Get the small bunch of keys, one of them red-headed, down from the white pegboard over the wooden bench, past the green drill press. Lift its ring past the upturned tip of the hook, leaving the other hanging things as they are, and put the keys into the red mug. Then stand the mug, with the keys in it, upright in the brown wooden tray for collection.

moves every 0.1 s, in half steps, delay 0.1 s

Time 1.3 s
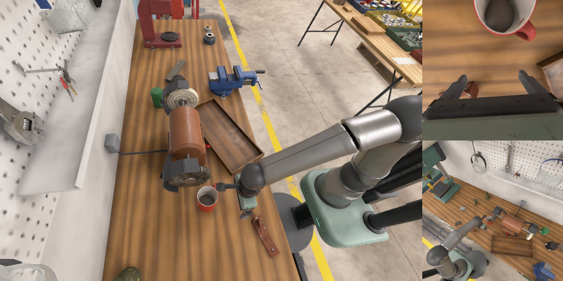C556 R538683305500600500486500599110e611573319

hold
R500494500
R500482500e500482500
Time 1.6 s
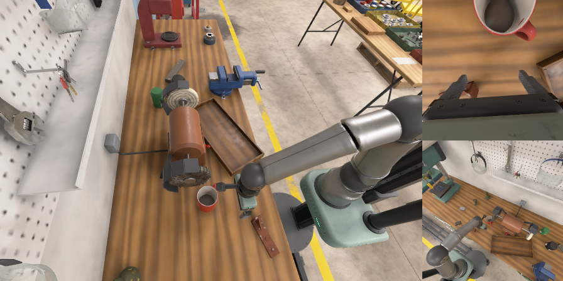C556 R538683305500600500486500599110e611574319

R500466500e500464500
R500454500e502456499
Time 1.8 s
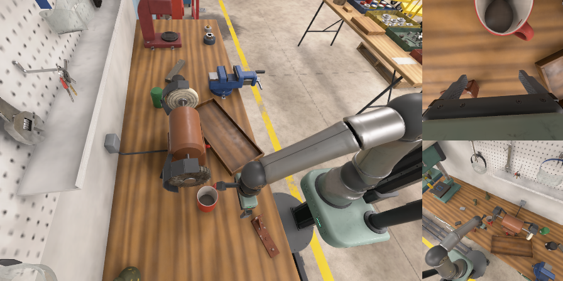C556 R538680305500600500486500599110e612572319

R500452500e504458501
R500454500e502460501
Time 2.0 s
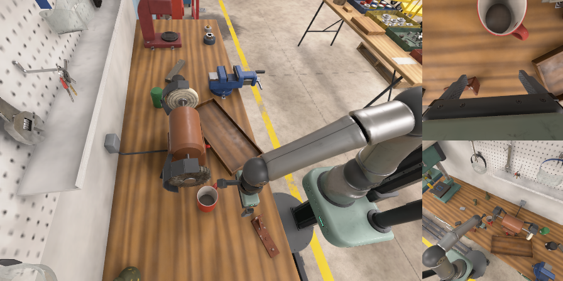C556 R538674305500600500486500599110e612567319

R500460500e500460500
R500466500e498460499
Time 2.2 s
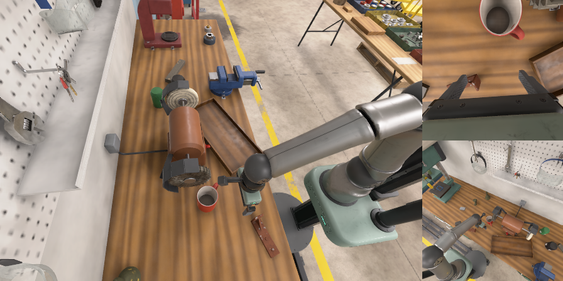C556 R538669305500600500486500599110e612563319

R500476500e491464498
R500490500
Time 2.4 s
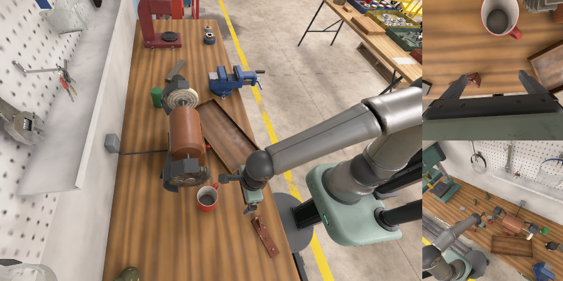C556 R538666305500600500486500599110e612558319

hold
hold
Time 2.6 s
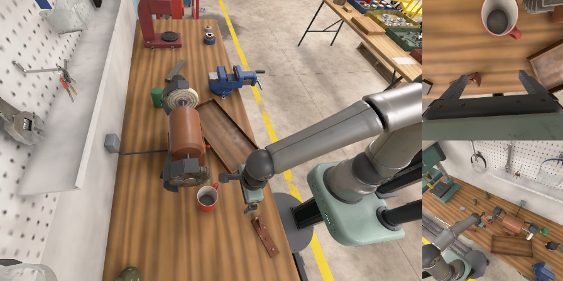C556 R538665305500600500486500599110e611555319

hold
hold
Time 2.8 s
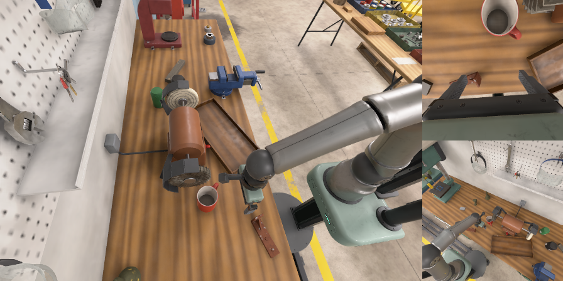C556 R538665305500600500486500599110e611556319

R500480500
R500458500
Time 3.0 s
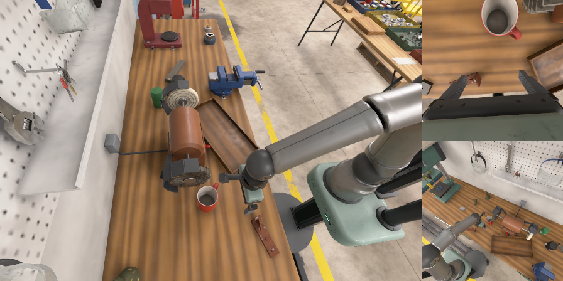C556 R538665305500600500486500599110e611556319

R500434500
R498414501
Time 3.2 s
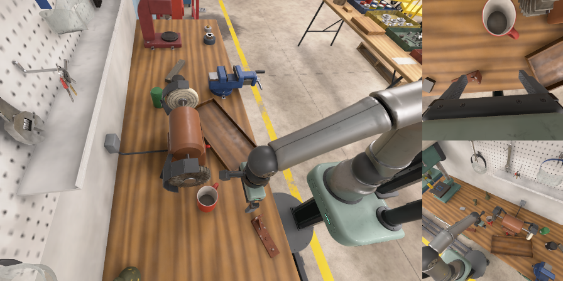C556 R538659305500600500486500599110e614555319

R487406506499502504500
R470408511499502511500
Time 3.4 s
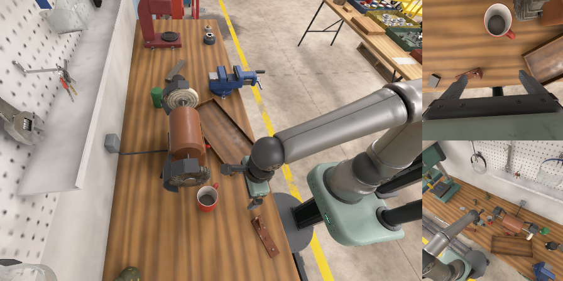C556 R537648305499600500486500599110e618553320

R442422517498504521500
R419436521496508530500
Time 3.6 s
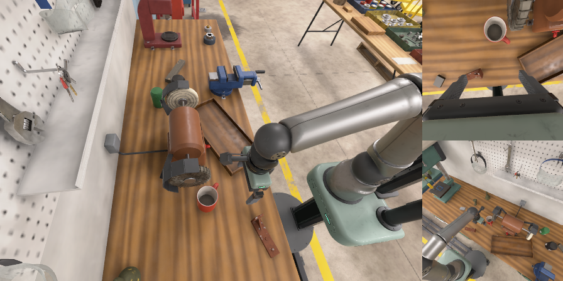C556 R533638306494600499487500599110e621552320

R406444527495508535500
R404448530495508535500
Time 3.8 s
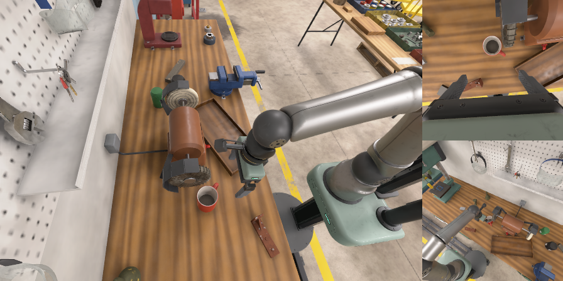C556 R523632309481598498491500600110e621552321

R412454525495506535500
R418460519498504536500
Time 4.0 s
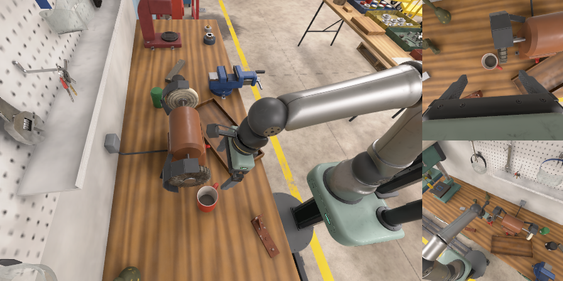C556 R513626312469595497493500600110e620552322

R421460514498504536500
R422460512498504536500
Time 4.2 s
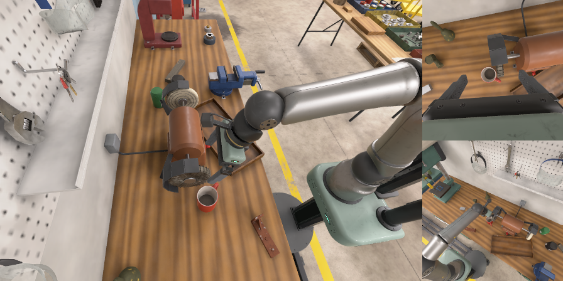C556 R504622314456590497495500600110e619553322

R425458513498502538500
R427454515498502538500
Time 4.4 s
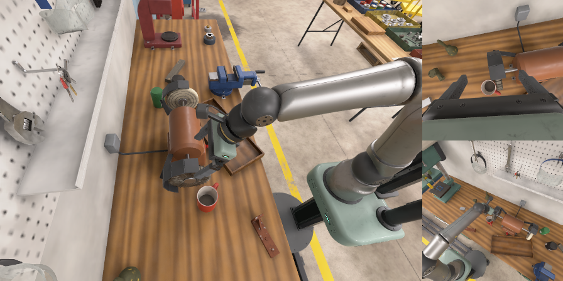C556 R495617316444583497496500600110e617553322

R430448516498502538500
R432446516498502538500
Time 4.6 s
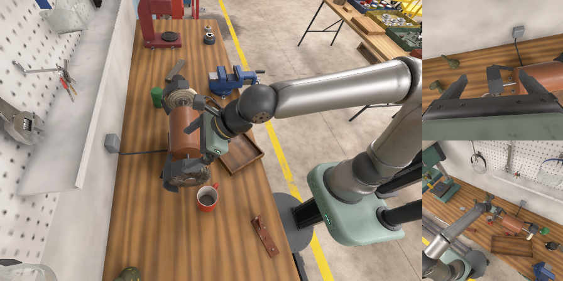C556 R487612318433574498497500600110e616554323

R438444516498504538500
R442442515500504537500
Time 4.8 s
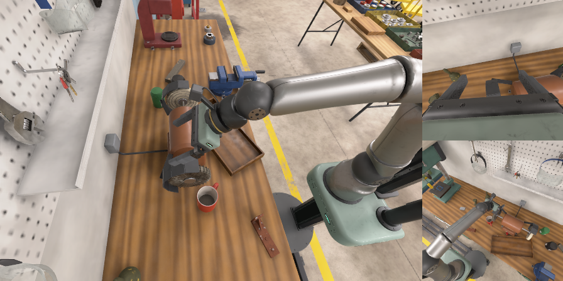C556 R480606320423564498498500600110e615554323

R446440514500502537500
R450438514498502538496
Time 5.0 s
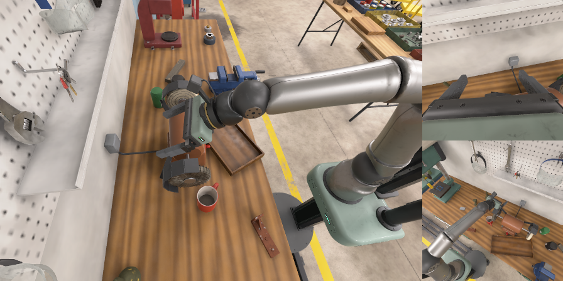C556 R473599321415552499499500600110e613555323

R454436515498502538500
R458436514498502538495
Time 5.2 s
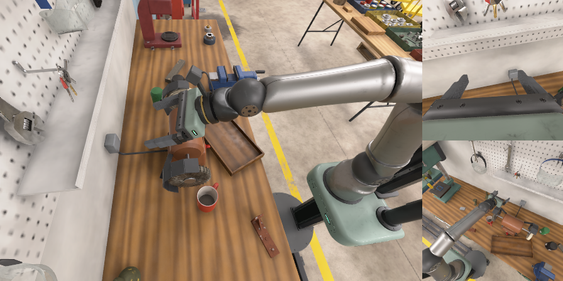C556 R468592323408540500500500600106e612555323

R459436516498502538500
R460434514498498538489
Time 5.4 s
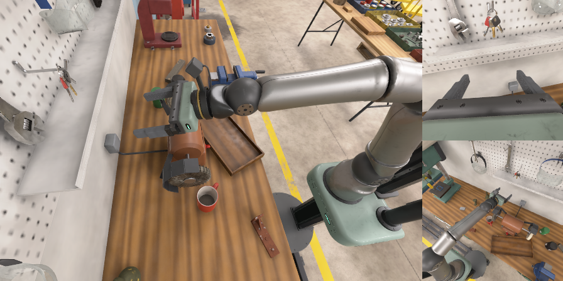C556 R463585325403526500500501600101e610556324

R459442508498494538500
R458448506498490536488
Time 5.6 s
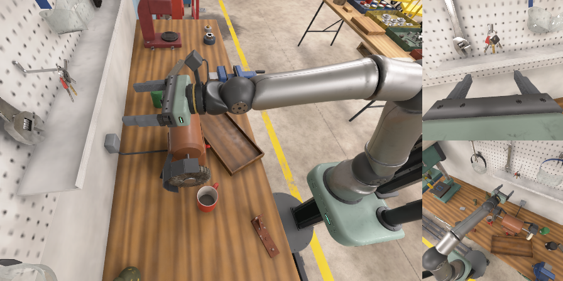C556 R459577326401512499499501600090e607557326

R463458500499488534500
R470462503499490532494
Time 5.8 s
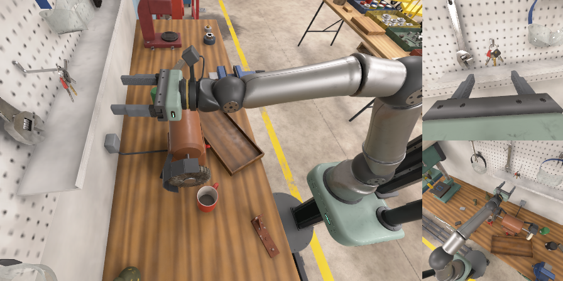C556 R454572326400499495495501600078e603560331

R482472501498492523500
R489482499500494515500
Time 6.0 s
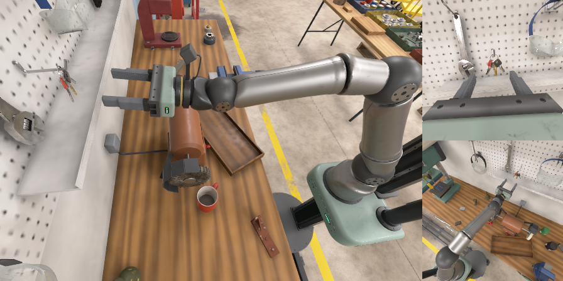C556 R451568327401488491491501600072e599562335

R496490499500498508500
hold
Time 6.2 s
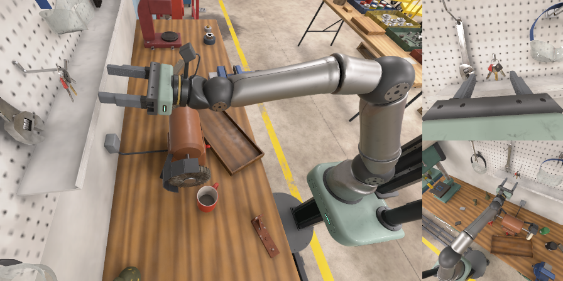C556 R450566327402483490490500599072e598564337

hold
hold
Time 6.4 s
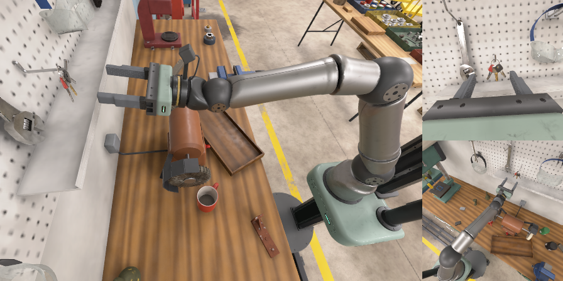C556 R450567326402483490490500599072e597564337

R486500502
R470500503
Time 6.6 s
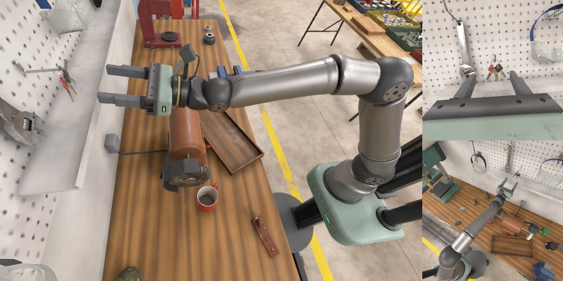C556 R450566327402483490490500599072e597564337

R456502505
R451500504
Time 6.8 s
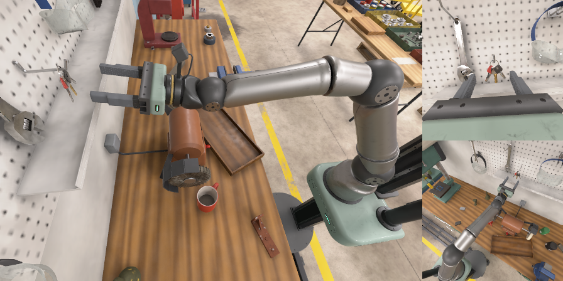C556 R445567327402483490490500599072e594566337

R457500502
R465498500
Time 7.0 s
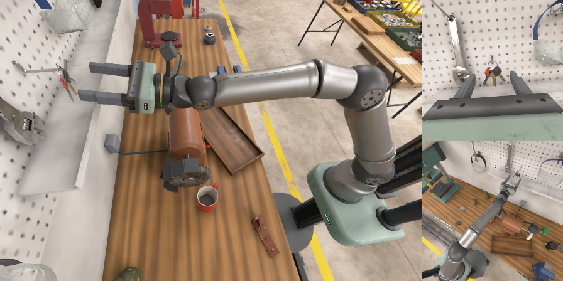C556 R440567327402483490490500599072e589570338

R468494497
R468496497
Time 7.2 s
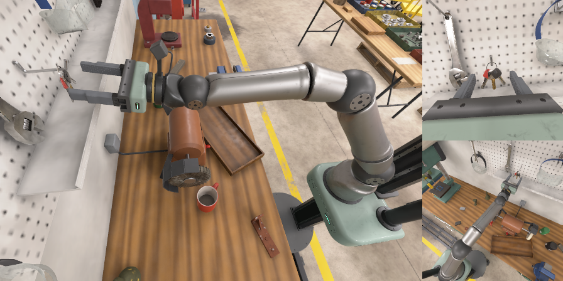C556 R436566327402483490490500599072e585573338

R470496496
R476494496
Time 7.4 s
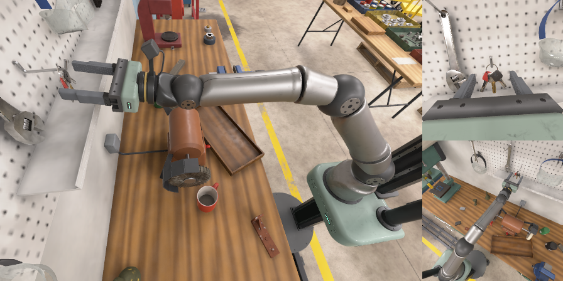C556 R433566327402483490490500599072e582577338

R487496498
hold
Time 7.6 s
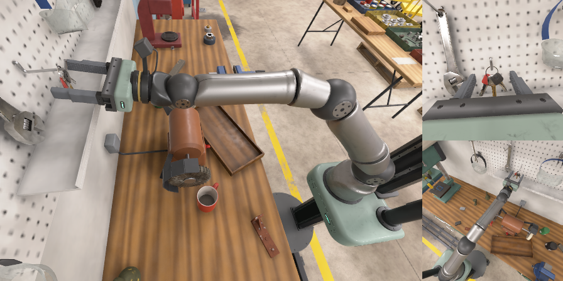C556 R430565327402483490490500599072e578580337

hold
R500502500500498500460
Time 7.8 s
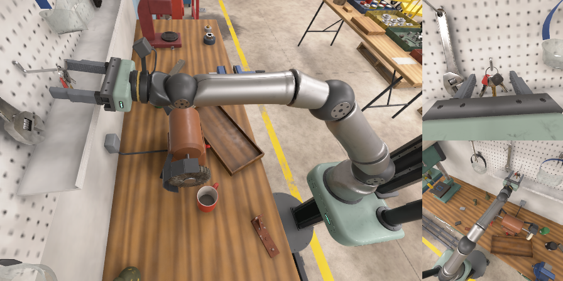C556 R430565327402483490490500599072e578581337

R498502501500498500460
R501500502500500500460
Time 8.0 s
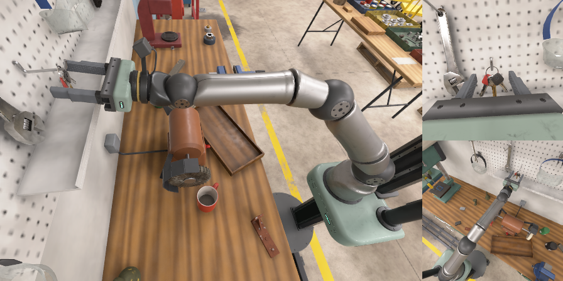C556 R430565327402483489489500599052e578581338

R500500500500500500490
R500500500500500500490
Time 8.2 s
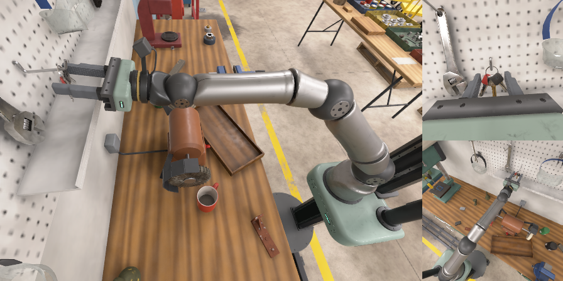C556 R430565327402483489489500599049e578581338

R501500502500500500490
hold
